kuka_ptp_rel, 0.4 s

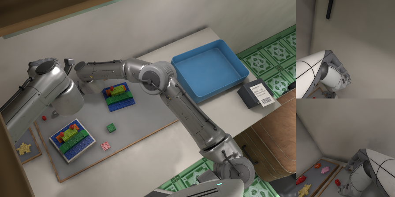R joints 107 18 -130 58 -124 -24 -41, 726 160 58, -26 77 -59, 95 30 -2, 31, tips 13 18 134, 16 83 135, 6 47 80, -11 43 71. L joints 132 58 -107 102 -112 60 -28, 697 83 378, 63 -53 -57, -64 -77 0, 0, tips 17 -43 133, 19 -56 136, 7 -47 74, -11 -45 66. Torso joints 549. Camera 160 162 1065, 33 -35 -88, -56 -82 12

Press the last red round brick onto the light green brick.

R: PTP_REL {A1 -1.65, A2 -2.32, A3 1.61, A4 -1.13, A5 0.74, A6 2.17, A7 -1.59}
R: GRIP(18.8)
R: SET_thumb({thumb_x 0.7, thumb_y 5.7, thumb_z 0.0})
R: SET_index({index_x 0.1, index_y -9.7, index_z 0.0})
